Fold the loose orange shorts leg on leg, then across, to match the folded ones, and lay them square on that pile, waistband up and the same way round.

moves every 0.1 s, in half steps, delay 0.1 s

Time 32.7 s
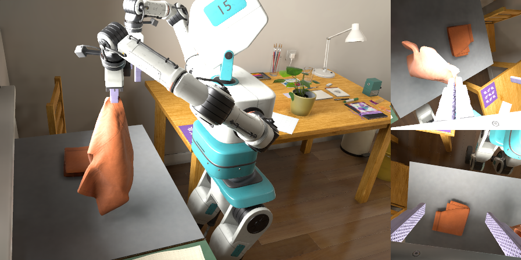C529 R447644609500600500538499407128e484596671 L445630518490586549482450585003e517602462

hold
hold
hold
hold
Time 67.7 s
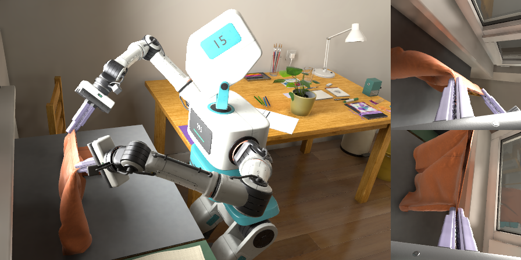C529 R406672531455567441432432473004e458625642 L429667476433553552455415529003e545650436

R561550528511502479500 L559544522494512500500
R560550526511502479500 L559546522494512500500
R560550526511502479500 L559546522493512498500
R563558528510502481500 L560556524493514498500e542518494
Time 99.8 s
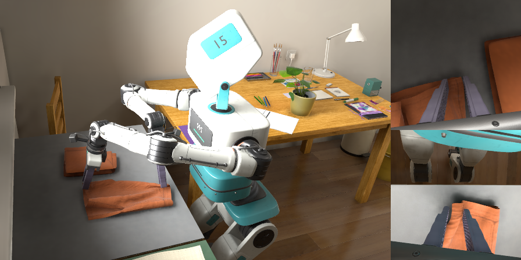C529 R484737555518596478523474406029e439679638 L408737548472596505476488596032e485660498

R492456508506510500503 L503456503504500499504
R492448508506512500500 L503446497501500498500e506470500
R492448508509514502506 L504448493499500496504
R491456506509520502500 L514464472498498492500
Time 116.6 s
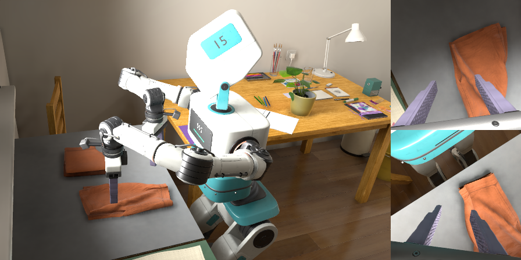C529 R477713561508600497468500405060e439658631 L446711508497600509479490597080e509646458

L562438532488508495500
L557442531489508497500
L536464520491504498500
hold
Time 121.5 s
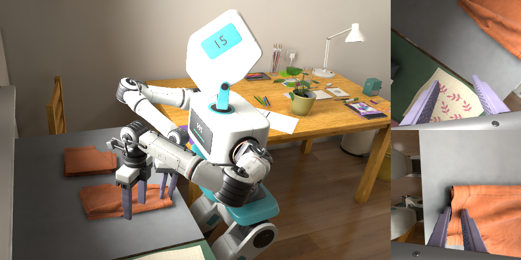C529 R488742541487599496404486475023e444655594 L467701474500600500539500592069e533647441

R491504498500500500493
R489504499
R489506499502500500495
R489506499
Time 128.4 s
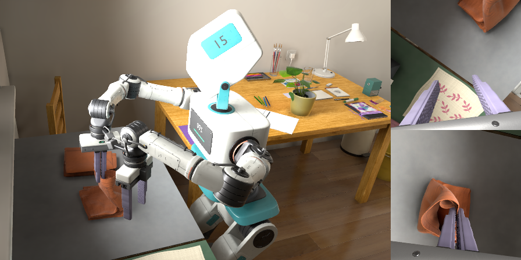C529 R430711519499600490409495459004e443653599 L467701474500600500539500592069e533647441

R444554481496496499500
R457552486494496501500
R468550489
R473550490499498502500
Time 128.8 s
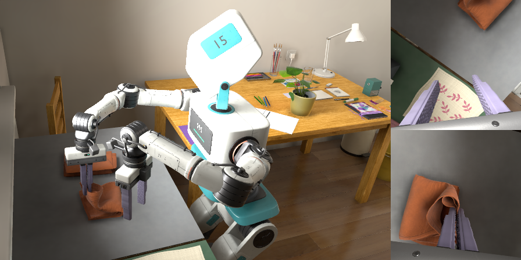C529 R419723515500599488410495457004e442661595 L467701474500600500539500592069e533647441

R475550490499498502500
R473550492
R476546494496500501500
R484528496
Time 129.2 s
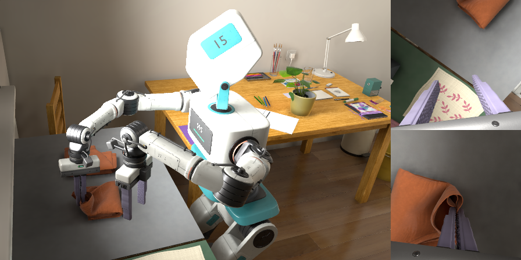C529 R414734513500599487410494456004e443667592 L467701474500600500539500592069e533647441

R494510500
R498500499500500502500
R500500500
hold
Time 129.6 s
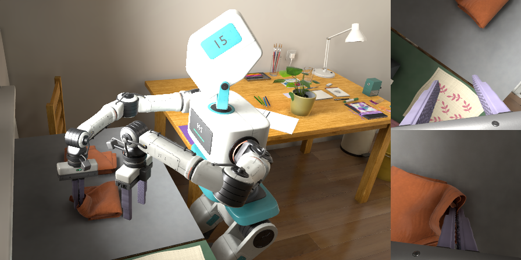C529 R412737513499599486410493456004e443669591 L467701474500600500539500592069e533647441

hold
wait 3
R493500498499500502510
R488502495498500507518
R484504494496500509500
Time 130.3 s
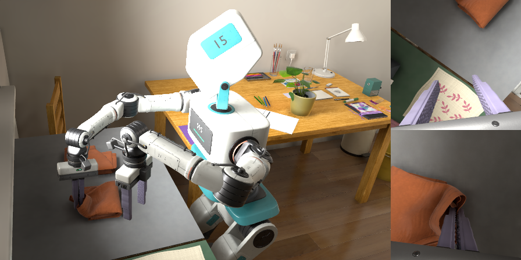C529 R412736512499599485410492457004e443669591 L467701474500600500539500592069e533647441

R484504494496500509500
R482504492496502507500
R482504492496502507500
R479502491496500509500
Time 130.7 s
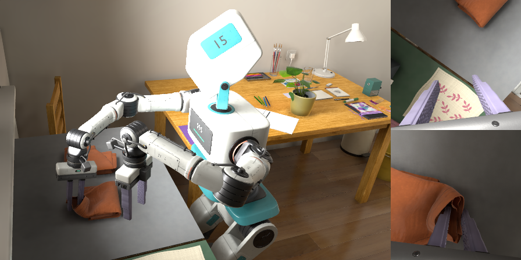C529 R408737511492598483411485457022e443670592 L467701474500600500539500592069e533647441

R479502491496500509500
R479502491496502507500
R478502493494502510500
R471492491493502512500
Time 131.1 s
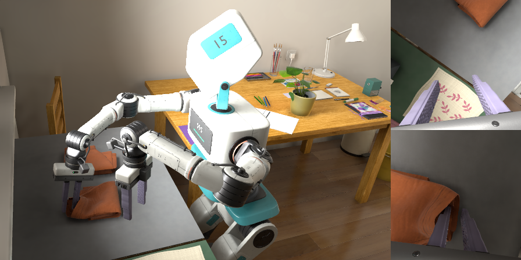C529 R404738509486597480411479459022e443670592 L467701474500600500539500592069e533647441

R465478492493502514507
R475456500
R492438510500502500513
R500430516501502496500
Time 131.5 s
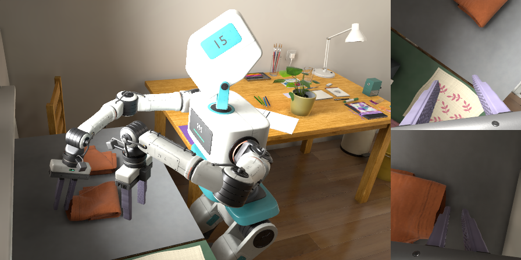C529 R397731508478595476413470461035e442666594 L467701474500600500539500592069e533647441

R503434520503502495505
R521450534502502493500
R541464548504502491505
R548472554503502489500
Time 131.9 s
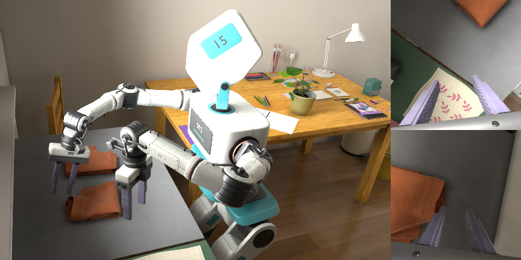C529 R399720513481596478411474462040e442661597 L467701474500600500539500592069e533647441

R550474553503502489505
R553474555505502488500
R553474555505502488505e498478550
R553474555503502487500
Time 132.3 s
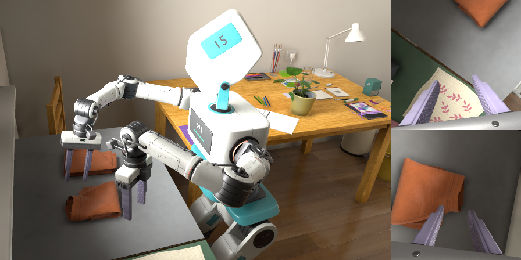C529 R411712526489597481409482463055e440656613 L467701474500600500539500592069e533647441

R551474555505502486505
R550472553505502486500
R547476550503502489500
R531486532502502493500
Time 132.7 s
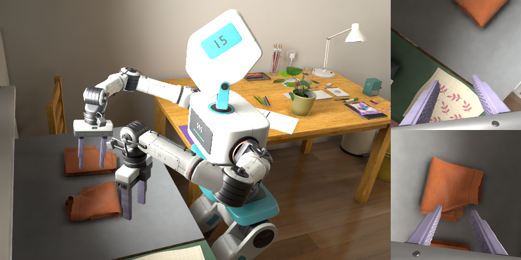C529 R422707538497599483407491464060e440653623 L467701474500600500539500592069e533647441

R511496512
hold
hold
R516520490503502503500
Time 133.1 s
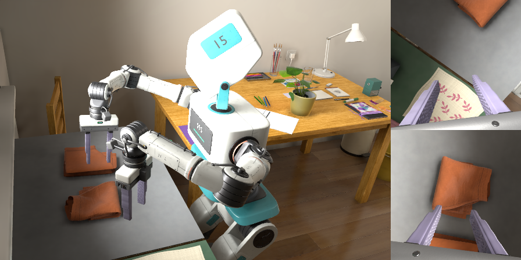C529 R425705541498599484407493464060e440653624 L467701474500600500539500592069e533647441

R532540480506504507500
R539546476508506508500
R539544476506506509500
R539546476506506509500
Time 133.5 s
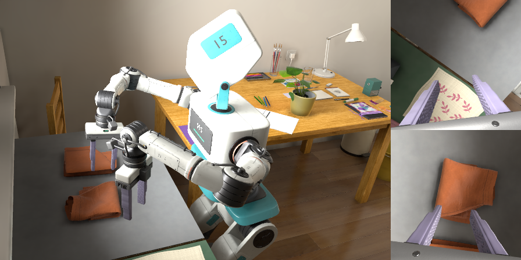C529 R430712537494599488406490467060e440653620 L467701474500600500539500592069e533647441

R539546476506504509497
R539546476506504507500
R536546479506506507500
R522546488e503506470
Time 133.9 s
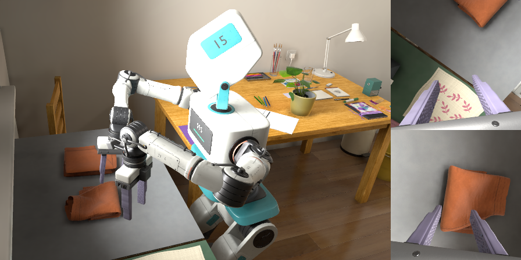C529 R439722532487599493406486470058e440655612 L467701474500600500539500592069e533647441

R507544496
R500542500
R500544500
R500538500
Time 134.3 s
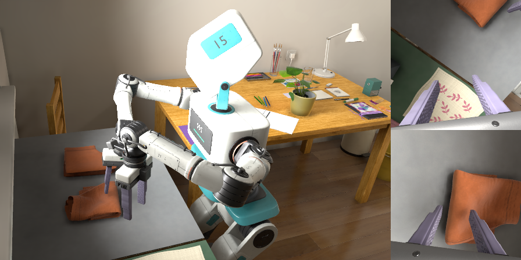C529 R442733531485599495405484471057e440659608 L467701474500600500539500592069e533647441

R500532500
R500528500
R500526500
R500516498
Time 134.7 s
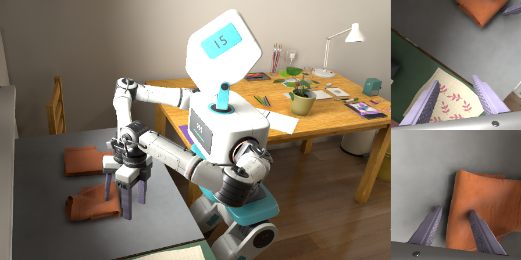C529 R442739531485599495405485471057e439661608 L467701474500600500539500592069e533647441

R500506500500500502492
R496504499499500504500
R491504496498500507483
R486504495496500509500
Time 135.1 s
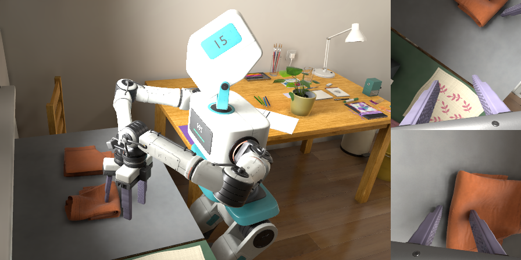C529 R442741531484599495406483471058e439662607 L467701474500600500539500592069e533647441

R482504494497500511476
R487502497497500511500
R491502496495500514490
R489502497495500514490
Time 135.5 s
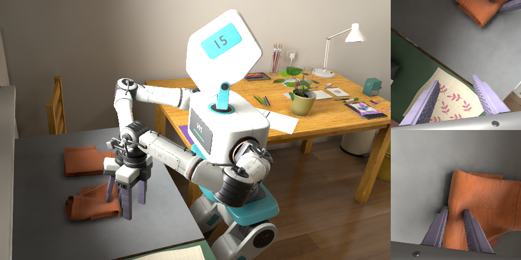C529 R440741530478597493407476471033e439661607 L467701474500600500539500592069e533647441

R491500498495500514490
R489500499496500516500
R489498497496500516492
R491498496496500516492
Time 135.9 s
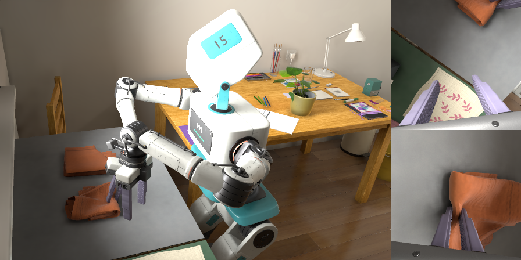C529 R437741529466593489411464472010e440660607 L467701474500600500539500592069e533647441

R491502498495500514495
R496502499496500509495
hold
hold
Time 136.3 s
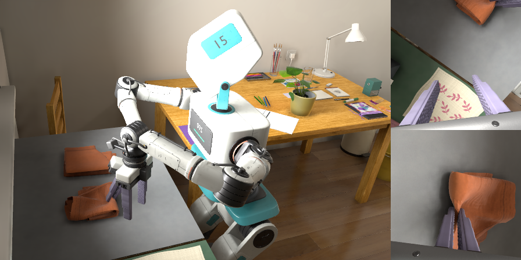C529 R436740529458590487414456474008e440659606 L467701474500600500539500592069e533647441

hold
R496504499
hold
R498504500
hold
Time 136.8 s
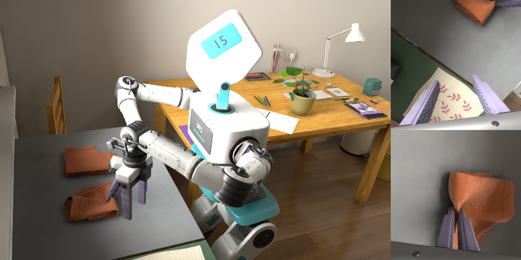C529 R436740529458590487414456474008e440659606 L467701474500600500539500592069e533647441

hold
R493480498497500511500
R489456497492500525500
R489444497491500531500e512462489
R491440496491500531500
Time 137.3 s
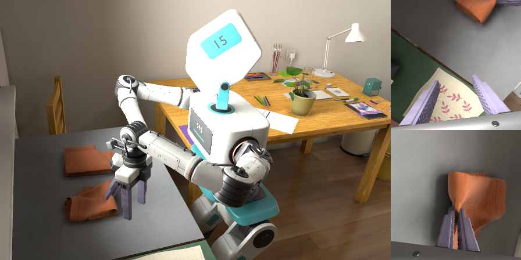C529 R435734529448584483420445475007e441654605 L467701474500600500539500592069e533647441

R486438495494500524500
R483438496496502516500
R481438497497502511500
R481438499497500511500
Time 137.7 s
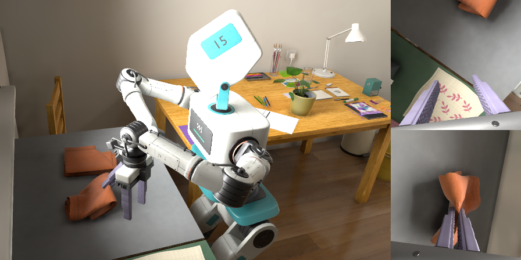C529 R432721528435573480430432479007e443647605 L467701474500600500539500592069e533647441

R481438497497500513500
R481442497497500513500
R489464499
R496488499499500502500
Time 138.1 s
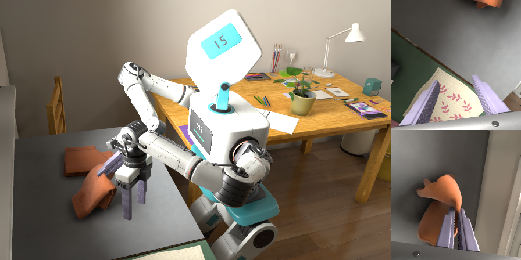C529 R428708527429567478436426480007e445643608 L467701474500600500539500592069e533647441

hold
hold
hold
hold
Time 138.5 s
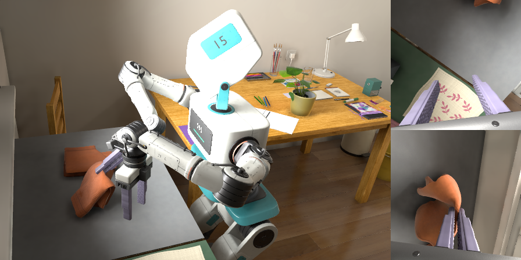C529 R427708527429567478436426480007e445643608 L467701474500600500539500592069e533647441

hold
hold
hold
hold
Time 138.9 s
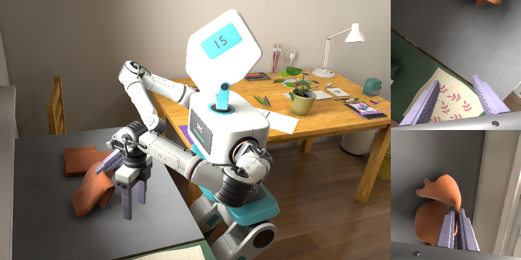C529 R427708527429567478436426480007e445643608 L467701474500600500539500592069e533647441

hold
hold
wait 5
R495484512499508502500
R489468521499516504500
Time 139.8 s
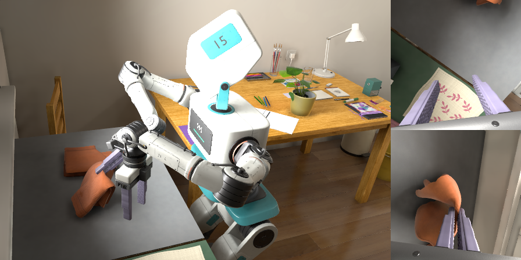C529 R427708527429567479436426481007e445643608 L467701474500600500539500592069e533647441

R487460524499518504500
R487464524499518502500e512476499
R486468528499520502500
R485472532501522504500
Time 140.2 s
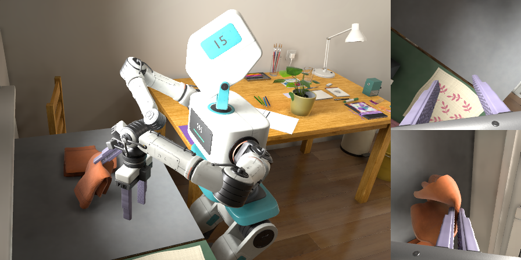C529 R425700532425565488436424490007e446639608 L467701474500600500539500592069e533647441

R483480539501524504500
R481488546500526502500
R479494555500530502500
R480498559500530502500e508486506
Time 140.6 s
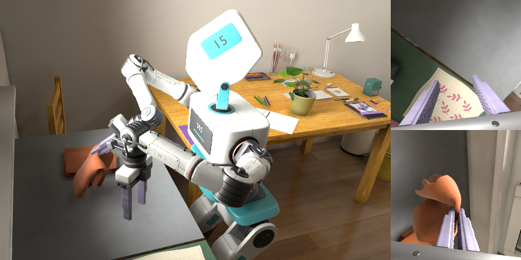C529 R421696542423564502436423502007e447636609 L467701474500600500539500592069e533647441

R480500559500530502500e514474507
R482500558500530502500e518470506
R482500558502532501500e517472504
R480500559502532501500e517474504
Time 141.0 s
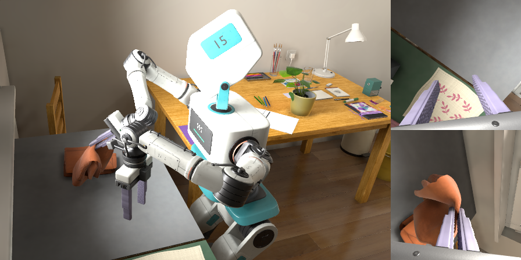C529 R416696556426563522439422517007e451631611 L467701474500600500539500592069e533647441

R480500559500530502500e516476506
R480500559500530502500e506488509
R480500559500530502500e497500511
R480502561502530501500
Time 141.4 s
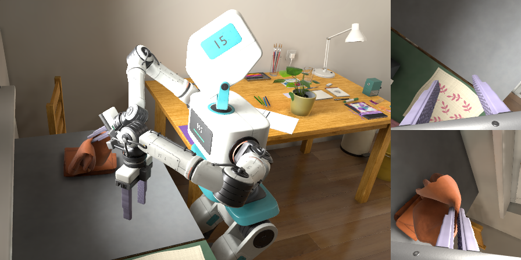C529 R412696567431562537445422528007e452628612 L467701474500600500540500592069e533647441

R480500561502530501500
R482500558500530502500
R480500559500530502500
R480500559502530501500
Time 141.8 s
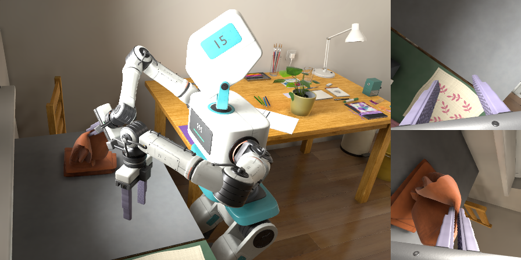C529 R407696582442561554454421541007e450630617 L467701474500600500539500592069e533647441

R480500559502530501500
R480500559501530504500
R480500559501530504500
R482500558500530502500
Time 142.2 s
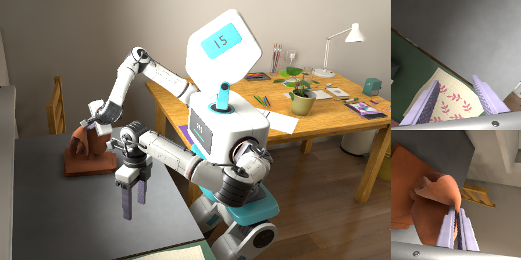C529 R402697595455560566466420549007e449632620 L467701474500600500539500592069e533647441

R482500558500530502500
R480500559502530501500
R480500559502530501500
R481500554500528502500e496508509
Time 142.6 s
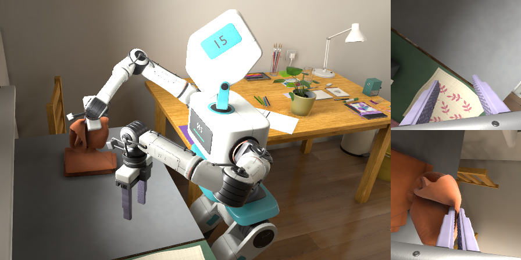C529 R398697608471559575478419555007e447636623 L467701474500600500539500592069e533647441

R488500534500518502500
R497498511
hold
hold
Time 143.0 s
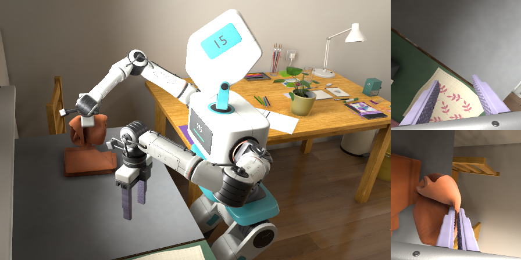C529 R397697612477559577483419556007e447636623 L467701474500600500539500592069e533647441

hold
hold
hold
hold
